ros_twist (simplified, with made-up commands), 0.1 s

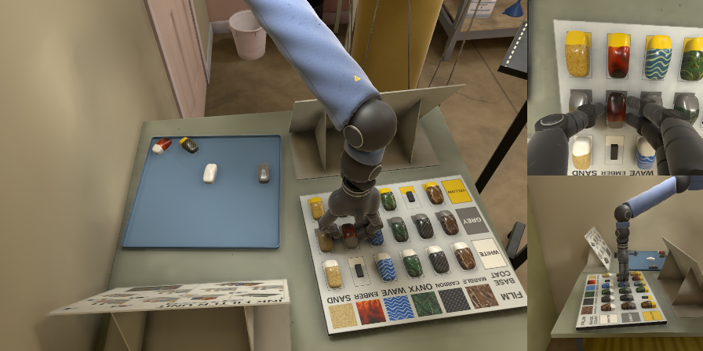R 870 -355 43, -1 2 -100, -7 100 2, 34, tips 0 -29 176, 15 26 178, -15 27 178. Base. Camera 1343 -518 886, -61 -4 -79, 2 100 -6

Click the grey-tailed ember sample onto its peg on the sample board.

twist: {linear: {x: 0.000, y: 0.000, z: 0.000}, angular: {x: 0.00, y: 0.00, z: 0.00}}
gripper: {position: 0.027}
thumb: {thumb_x: 0.000, thumb_y: 0.014, thumb_z: 0.002}
index: {index_x: 0.000, index_y: 0.012, index_z: -0.007}
middle: {middle_x: 0.000, middle_y: 0.010, middle_z: 0.002}
cmd_vel: {linear: {x: 0.000, y: 0.000}, angular: {z: 0.00}}
